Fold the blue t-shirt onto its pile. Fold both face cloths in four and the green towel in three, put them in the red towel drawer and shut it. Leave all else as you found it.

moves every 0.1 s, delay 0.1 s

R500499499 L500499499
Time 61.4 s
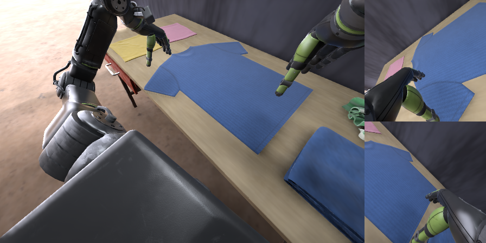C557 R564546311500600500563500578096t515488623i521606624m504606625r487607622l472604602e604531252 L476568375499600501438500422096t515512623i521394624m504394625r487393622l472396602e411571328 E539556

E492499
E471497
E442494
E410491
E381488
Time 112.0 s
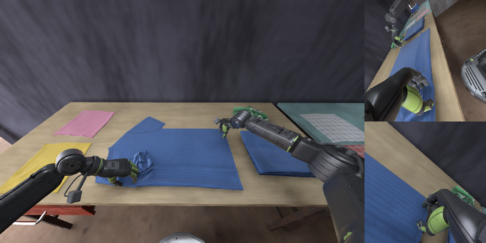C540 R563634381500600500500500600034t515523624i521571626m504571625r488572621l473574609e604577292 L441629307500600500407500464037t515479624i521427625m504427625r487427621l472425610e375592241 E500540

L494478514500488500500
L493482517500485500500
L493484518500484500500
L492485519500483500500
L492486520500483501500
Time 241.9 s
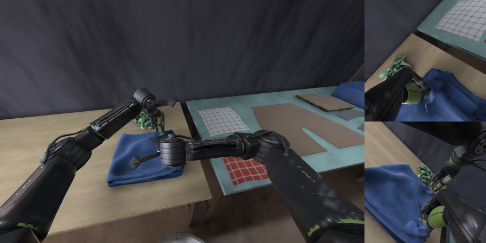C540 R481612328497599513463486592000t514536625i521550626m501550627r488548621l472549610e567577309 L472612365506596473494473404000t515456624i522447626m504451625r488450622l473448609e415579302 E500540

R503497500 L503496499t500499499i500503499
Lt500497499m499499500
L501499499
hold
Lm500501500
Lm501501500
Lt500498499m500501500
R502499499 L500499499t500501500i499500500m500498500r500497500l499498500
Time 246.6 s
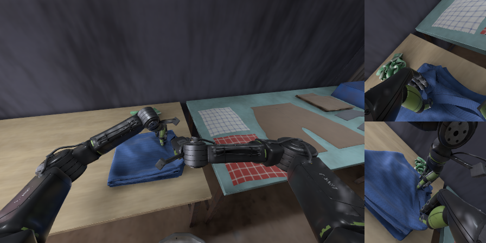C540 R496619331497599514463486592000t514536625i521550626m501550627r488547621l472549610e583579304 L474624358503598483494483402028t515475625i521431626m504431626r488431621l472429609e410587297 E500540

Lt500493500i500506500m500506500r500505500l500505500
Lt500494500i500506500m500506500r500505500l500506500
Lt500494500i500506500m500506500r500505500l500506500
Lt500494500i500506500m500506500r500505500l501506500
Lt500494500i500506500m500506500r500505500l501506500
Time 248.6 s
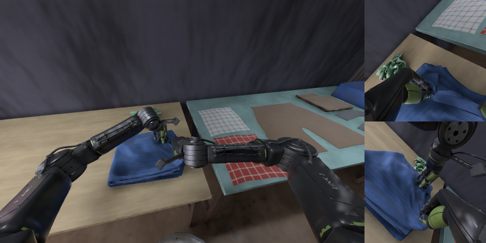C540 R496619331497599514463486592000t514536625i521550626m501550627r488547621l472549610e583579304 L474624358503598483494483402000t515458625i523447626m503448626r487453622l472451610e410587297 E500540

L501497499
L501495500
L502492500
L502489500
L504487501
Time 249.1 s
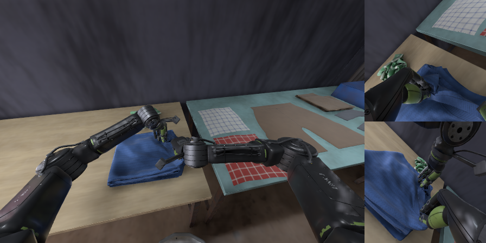C540 R496619331497599514463486592000t514536625i521550626m501550627r488547621l472549610e583579304 L474621358503598483494483402000t515458625i523447626m503448626r487453622l472451610e411586298 E500540

L505487502
L507488504
L508489505
L507491505
L506492504
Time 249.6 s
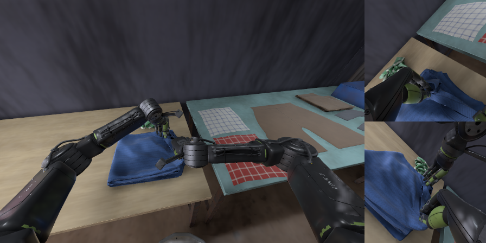C540 R496619331497599514463486592000t514536625i521550626m501550627r488547621l472549610e583579303 L478616361503598483494483402000t515458625i523447626m503448626r487453622l472451610e415583301 E500540

L505494503
L504495501
L502497500e501496502
hold
hold
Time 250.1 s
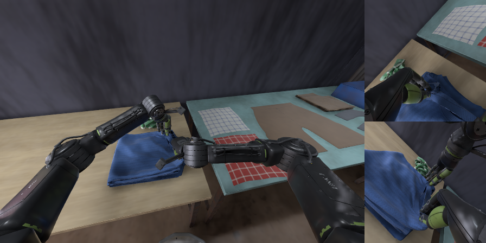C540 R496619331497599514463486592000t514536625i521550626m501550627r488547621l472549610e583579303 L479614362503599483494483402000t515458625i523447626m503448626r487453622l472451610e416581302 E500540

L500499499
hold
R501499499499500501500 L501499500
R501499499499500502500 L503500501500500501500
R501499499499500503500 L506500502499500503500
R501499499499500505500 L508500503498501505500
R502500499499500507500 L510501505497501507500
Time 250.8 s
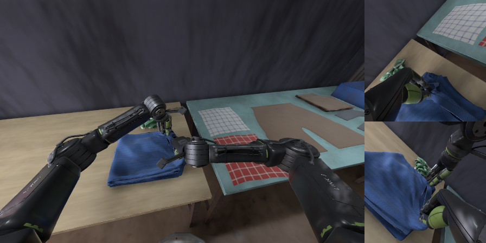C540 R496619331492599512464486592000t514536625i521550626m501550627r488547621l472549610e585580302 L481614363499598481495481402000t515458625i523447626m503448626r487453622l472451610e420580304 E500540

R502500499498500508500 L512501507497500508500
R502499499497500510500 L514503507497500509500
R503500499497500511500 L513505507497500511500
R503501499498500511500 L511507506497500511500
R502500500498500510500 L509506504498500510500
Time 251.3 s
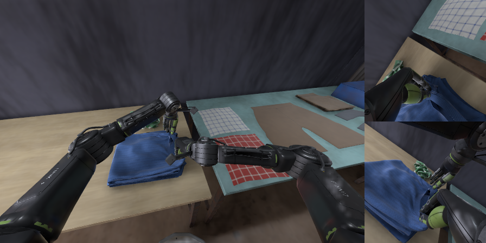C540 R496619331476597508466484593000t514536625i521550626m501550627r488547621l472549610e593584296 L486617367483595475498475403000t515458625i523447626m503448626r487453622l472451610e436575309 E500540

R501500499498500509500 L507506503499500508500
R501500499499500507500 L505504502500500506500
R500499499500500504500 L503502501500500504500
R500500499 L501501500500500502500
R499499499500500501500 L499500499
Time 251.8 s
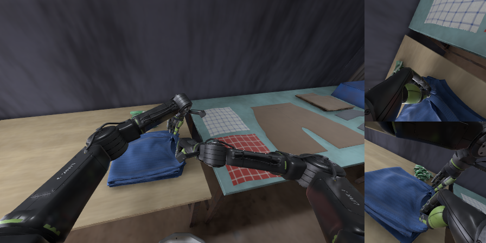C540 R497619331464593506469482593000t514536625i521550626m501550627r488547621l472549610e597587293 L489619369472592473502472404000t515458625i523447626m503448626r487453622l472451610e444574310 E500540

R499499499
hold
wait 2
R499500499 L499499499
L498500499
hold
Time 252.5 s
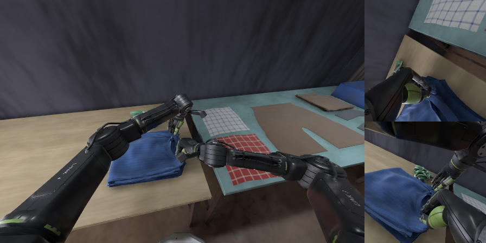C540 R497620331464593506469481593000t514536625i521550626m501550627r488547621l472549610e597587293 L489620369472592473502473404000t515458625i523447626m503448626r487453622l472451610e443574310 E500540

R499499499
hold
R499499499
Rt504529487i499485494m503492495r499504501l499504500 Lt504472487i496515494m502507496r500496500l499496500
Rt502509495i500504500m502506498r499512501l499510501 Lt501494496i498498499m501494498r499487501l498487501
Rt501491499i502515501m501516499r499524502l499522501 Lt500515499i499487500m501487499r500483500l499480501
Rt502486500i503517500m501519499r500518501l501517500 Lt501520500i500484499r500481501l501482499
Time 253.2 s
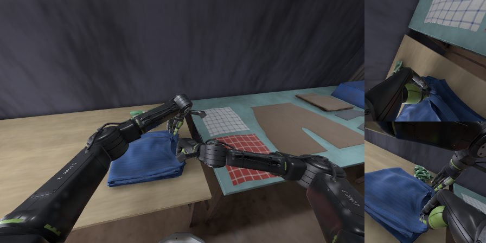C540 R496620331464593506469481593004t515538623i519556626m503557625r487560623l471560611e597587293 L489620369472592473502473404002t515459624i521442626m504442625r487442622l470439611e443574310 E500540

Rt500483501i502517499m501514499r501510499l501509499 Lt501521500i499486499m500487500r501490499
Rt500492501i501508499m501506500r501503498l502505499 Lt500509500i499494499m500493500r500494499
Rt500499500l501503499 Li500499500l501498500
Rt500501500i500499500 Lt500499500r500498500
hold
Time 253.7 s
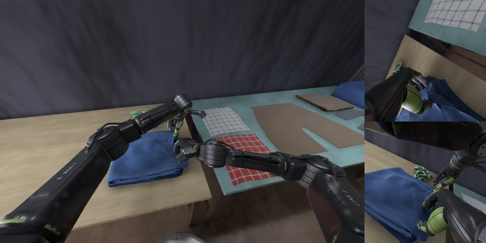C540 R496620331464593506469481593032t515523624i521570625m504570626r488571621l473572609e597587293 L489620369472592473502473404032t515477624i521430625m504430625r487430621l472427609e443574310 E500540

hold
hold
R503497500 L503496500
R507494500e507491499 L507493501
R511490500500500499500 L509488501500500501500
R514486501 L509485501500500500500
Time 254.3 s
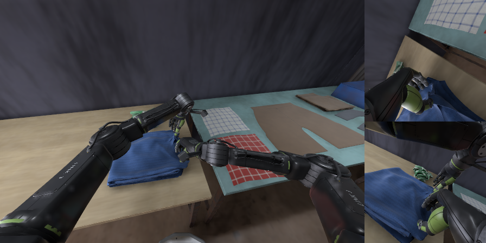C540 R500617331464593506469482593032t515523624i521570625m504570626r488571621l473572609e600584292 L492617370471592473502472404031t515477624i521430625m504430625r487430621l473427609e447572310 E500540

R514482501500500496500 L506479502502501497500
R513479500499500492500 L501475502504501494500
R509477500498499490500 L493473502505501492500
R507477500499499490500 L487473501505501491500
R506480499499499491500 L482476500505500492500e471495499
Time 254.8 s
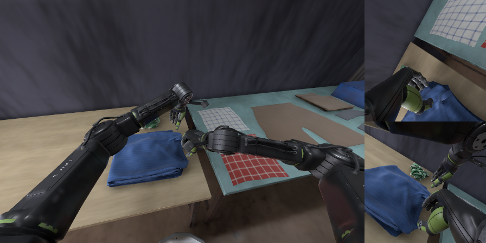C540 R507607332476597505466487593032t515523624i521570625m504570626r488571621l473572609e601574295 L491605371481596480498479402031t515477624i521430625m504430625r487430621l473427609e440569311 E500540

R504484498498500492500 L479480499504500494500
R503489498499501494500 L476485497504500496500
R502492498499501496500 L472489497503499497500
R501494498499501497500 L470492496503498498500
R501495498500501497500 L469492496503498498500
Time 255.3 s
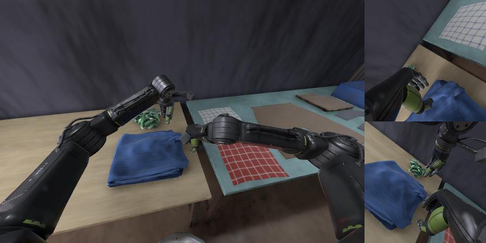C540 R509601331487599502466493594032t515523624i521570625m504570626r488571621l473572609e599568298 L476597370489599488498488401031t515477624i521430625m504430625r487430621l473427609e424569308 E500540

R501496498500501497500 L469493496503499498500
R501496498499502497500 L469493496502499497500
R501496498499502496500 L469493496502498497500
R501496498500501496500 L469493496503498498500
R501496498500501497500 L469493496503499498500e473498486
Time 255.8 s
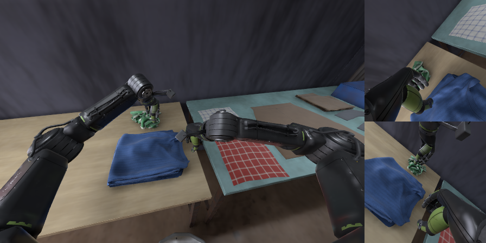C540 R510600331493600502468496595032t515523624i521570625m504570626r488571621l473572609e597565300 L461594369494600492500492400031t515477624i521430625m504430625r487430621l473427609e409571302 E500540

R501496498499502497500 L469493496503499498500
R502496498499502497500 L470492496503499498500
R502496498499501497500 L471493495503499498500
R501497498499501497500 L474494496503499498500
R501497498500501497500 L478495497502499498500
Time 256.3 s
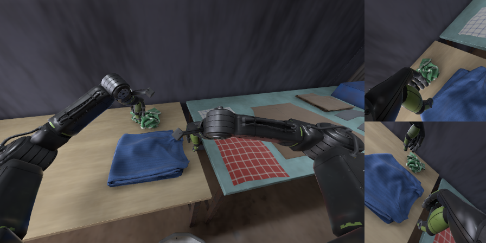C540 R511598330498600500471500596032t515523624i521570625m504570626r488571621l473572609e594563302 L445591367498600498502498400031t515477624i521430625m504430625r487430621l473427609e396570293 E500540

L483496497501499498500
R501498499500501499500 L489496498501499499500
L495497499
hold
R501499499
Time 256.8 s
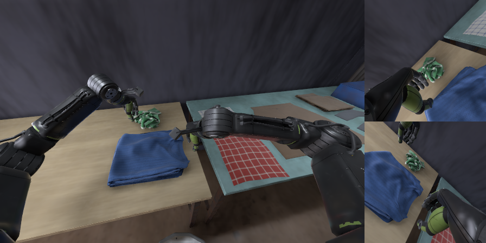C540 R511598330500600500472500596032t515523624i521570625m504570626r488571621l473572609e593562302 L440590366500600500503500400031t515477624i521430625m504430625r487430621l473427609e393571290 E500540

hold
hold
hold
R501499499 L501498498
R502499499 L502498498
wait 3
R498499505 L498499495
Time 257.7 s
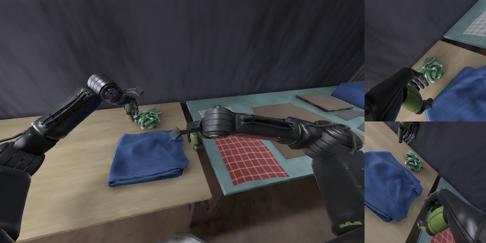C540 R512598330500600500472500596032t515523624i521570625m504570626r488571621l473572609e594562302 L440590366500600500503500400031t515477624i521430625m504430625r487430621l473427609e393570290 E500540

R494500512 L496498489
R490501519e489498506 L494498483500501500500
R487501525500501500500e484498508 L492498478
R484501531e481500509 L489498473500502500500
R482502536501501500500e476502510 L488497469
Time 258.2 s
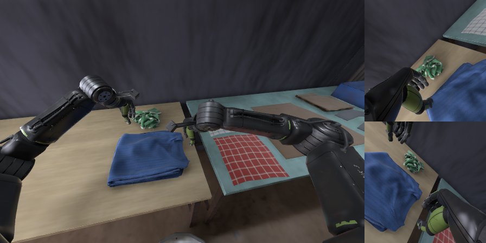C540 R506599340501600499473501596032t515523624i521570625m504570626r488571621l473572609e587562306 L437590358500600500502500400031t515477624i521430625m504430625r487429621l473427609e386570283 E500540

R481502539501502500500e475499510 L487497467500502500500
R481502539 L487497467
R481502538501502501500 L488496468500501500500
R481502539 L488496468500502500500
R482502539501502501500 L488497468
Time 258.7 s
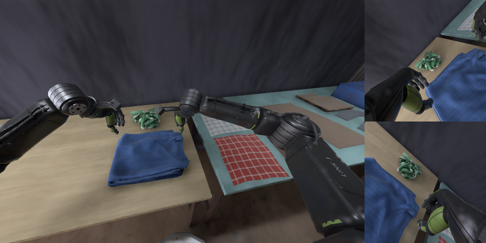C540 R496600362500600499476501597032t515523624i521570625m504570626r488571621l473572609e571561311 L430589341500600501498501400031t515477624i521430625m504430625r487429621l473427609e375568267 E500540

R481501539 L488497467500502500500
R481501539501501500500 L488497467
R482501538502502500500 L487497468500502500500
R484501534e455492500 L489497472
R486501528501501500500e456489496 L492497476
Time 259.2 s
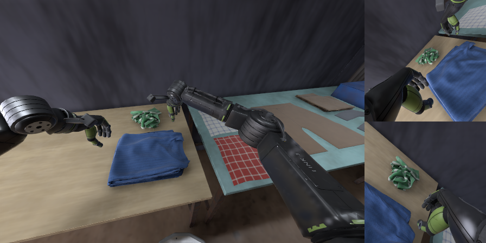C540 R486602383500600499478501598032t515523624i521570625m504570626r488571621l473572609e548560312 L423588323499600501495501400031t515477624i521430625m504430625r487429621l473427609e368560247 E500540

R490499522501501501500e461491495 L495498482499501499500
R494499515 L496498487
R498499508 L498498493
hold
hold
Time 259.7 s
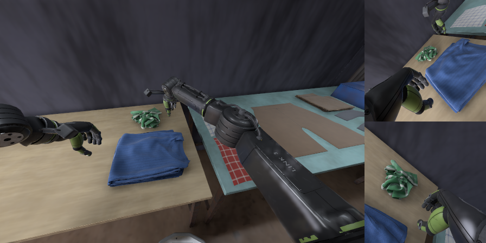C540 R481603393500600499479501598032t515523624i521570625m504570626r488571621l473572609e536557310 L420587317500600500494500400031t515477624i521430625m504430625r487429621l473427609e367555239 E500540

hold
hold
R502499498
R503499498 B500500501
R504499498500501500500 B500500502
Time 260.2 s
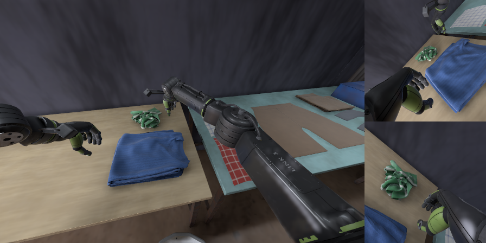C540 R481603393500600500479500598032t515523624i521570625m504570626r488571621l473572609e537557310 L420587317500600500494500400031t515477624i521430625m504430625r487429621l473427609e367555239 E500540

R505498499 B501500503
R506498499500501500500 B501500504
R507499499 B501501505
R508499498500501500500 B500501505
R509499497 L501499498 B500501506
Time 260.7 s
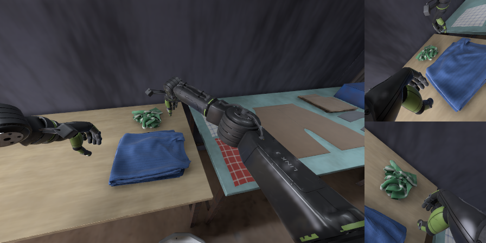C540 R484603393500600500481500598032t515523624i521570625m504570626r488571621l473572609e539557311 L420587317500600500494500400031t515477624i521430625m504430625r487429621l473427609e367555238 E500540

R510499498500502500500 B501501507
R511499498 B502501507
R512499499500502500500 B501500508
R513499499 B501500509
R514498497500502500500 B501501510
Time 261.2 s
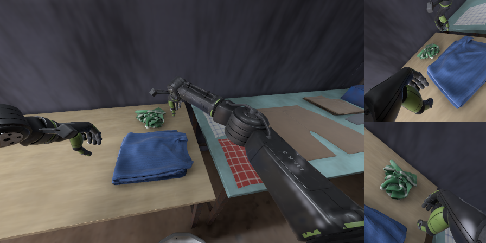C540 R490603393500600500484500599032t515523624i521570625m504570626r488571621l473572609e546558312 L420588316500600500494500400031t515477624i521430625m504430625r487429621l473427609e367555239 E500540

R514498497500502500500 B502501510
R514499498500502500500 B502501511
R516500498500503500500 B502502512
R518499498500503500500 B502502513
R518498497500502500500 B502501514
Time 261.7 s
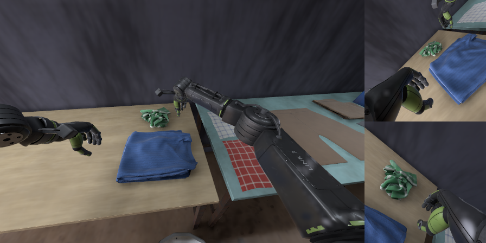C540 R497603392500600500488500599032t515523624i521570625m504570626r488571621l473572609e554558313 L420588316500600500494500400031t515477624i521430625m504430625r487429621l473427609e366555238 E500540

R519499497500502501500e516497501 B502501514
R520499496500503501500 B502501514
R521498496500503500500 B502502515
R521499496500503500500 B502502516
R521499496500504500500 B502502517
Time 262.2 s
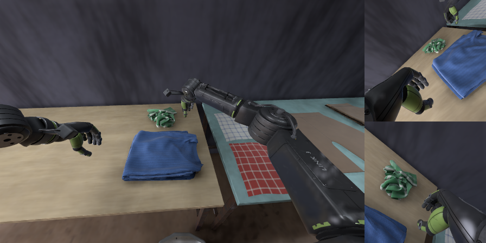C540 R508603391500600500494500600032t515523624i521570625m504570626r488571621l473572609e565558312 L420588316500600500494500400031t515477624i521430625m504430625r487429621l473427609e366555238 E500540

R522499495500504500500 B502502518
R524499495500503500500 B502502518
R524499495500503500500 B503501518
R525499494500504500500 B503501519
R525499494499504500500 B503502519
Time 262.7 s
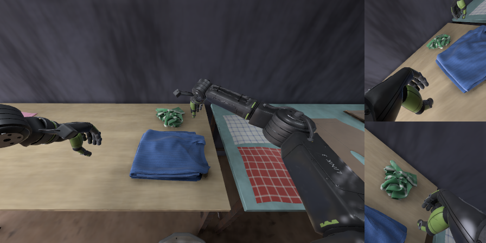C540 R521603388500600501501499600032t515523624i521570625m504570626r488571621l473572609e576559310 L420588316500600500494500400031t515477624i521430625m504430625r487429621l473427609e367555239 E500540

R525499493499504500500 B503502520
R525499492500504500500e521497493 B503502520
R527499492500504500500 Le500500500 B503502521
R528498492500504500500 B503503521
R527499491500504500500 B503503522
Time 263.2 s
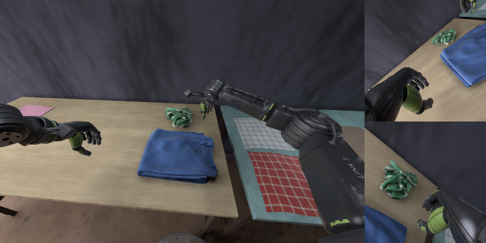C540 R533602385500600500508500600032t515523624i521570625m504570626r488571621l473572609e586558307 L420587316500600500494500400031t515477624i521430625m504430625r487429621l473427609e366555237 E500540

R527501490500504500500 B503502522
R527499490500505500500 B503502523
R529499489499505500500 B503502523
R528499488499504500500 B503502523
R528499488500504500500 B503502523
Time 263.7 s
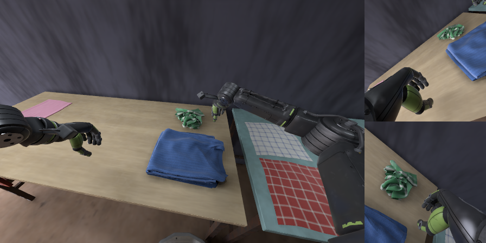C540 R549603379500600500517500598032t515523624i521570625m504570626r488571621l473572609e599559300 L420588316500600500494500400031t515477624i521430625m504430625r487429621l473427609e366555238 E500540

R529499487500505500500 B503503524
R529499487500505500500 B504503524
R528499486500505500500 B504502524
R528500486500505500500 B503502524
R529500485500505500500 B503503525
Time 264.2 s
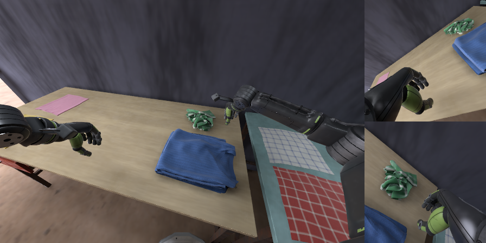C540 R563603373500600500526500597032t515523624i521570625m504570626r488571621l473572609e609560292 L420588317500600500494500400031t515477624i521430625m504430625r487429621l473427609e366555237 E500540

R528498483500505500500e517496483 B504503525
R527498483499505500500 B504502525
R527499484499505500500 B503502525
R528500483500505501500 B503503525
R528499481500505500500 B504503525
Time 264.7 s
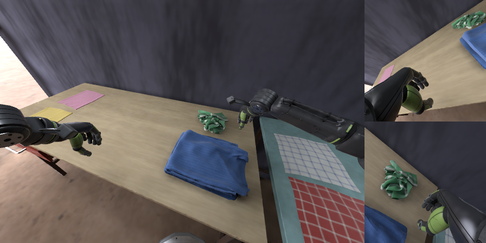C540 R578603364500600500535500594032t515523624i521570625m504570626r488571621l473572609e618559281 L420588317500600500494500400031t515477624i521430625m504430625r487429621l473427609e366555237 E500540

R527499481500505500500 B504502525
R526499482500505500500 B503502525
R526499481500505500500 B503503525
R525499479500505500500 B504503525
R524499479500504500500 B504503525
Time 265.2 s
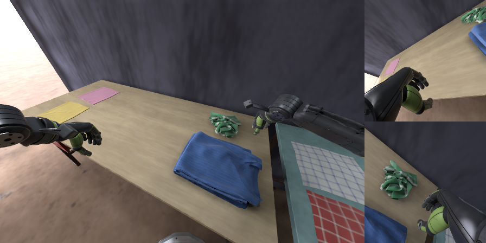C540 R593603354500600501544500590032t515523624i521570625m504570626r488571621l473572609e626559269 L420588317500600500494500400031t515477624i521430625m504430625r487429621l473427609e366555238 E500540

R524499480499504500500 B503502525
R524499479499505500500 B503502525
R524499478500505500500 B503502525
R523499478500505500500 B504503524
R522499478500505500500 B504503524
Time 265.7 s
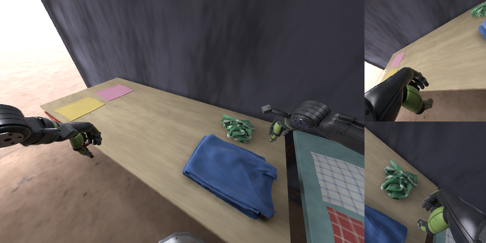C540 R606603343500600500552500586032t515523624i521570625m504570626r488571621l473572609e631558255 L420588317500600500494500400031t515477624i521430625m504430625r487429621l473427609e366555238 E500540

R521500478500505500500 B503503524
R521500478500505500500 B503502524
R520499477500505500500 B503502523
R520499478500504500500 B503502523
R519499478500504500500 B503502523
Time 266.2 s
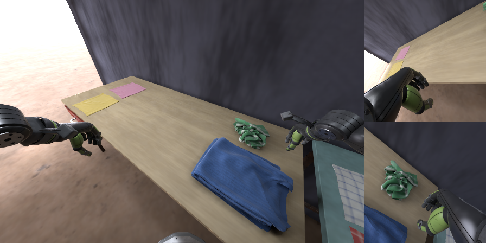C540 R618603330500600501560499580032t515523624i521570625m504570626r488571621l473572609e634556240 L420588317500600500494500400031t515477624i521430625m504430625r487429621l473427609e366555239 E500540

R518499478500505500500 B503502523
R517499478499505500500 B503503522
R516499478499504500500 B503503521
R515499479500504500500e499499476 B503502521
R515499479500504500500e499501475 B503502521
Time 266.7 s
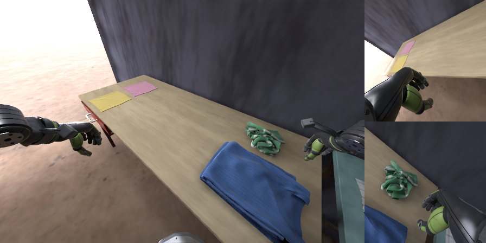C540 R627603319500600500566500575032t515523624i521570625m504570626r488571621l473572609e634554227 L420588317500600500494500400031t515477624i521430625m504430625r487429621l473427609e366556238 E500540

R516499479500504500500 B503502521
R515500479500504500500 B503502520
R513500480500504500500 B503502519
R512499481500504500500 B503502518
R511499481500503500500 B503502518
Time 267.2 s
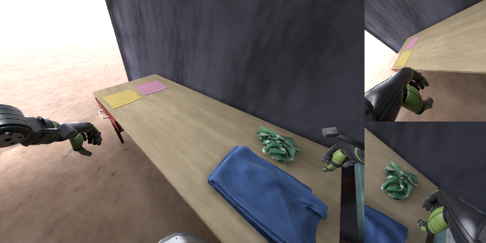C540 R635603308500600501572499570032t515523624i521570625m504570626r488571621l473572609e632554215 L420588317500600500494500400031t515477624i521430625m504430625r487429621l473427609e366555238 E500540

R511499481499503500500 B502501518
R511499481499503500500 B502501517
R510500482500503500500 B502502516
R509500483500504500500 B502502516
R508499483500503500500 B502501516
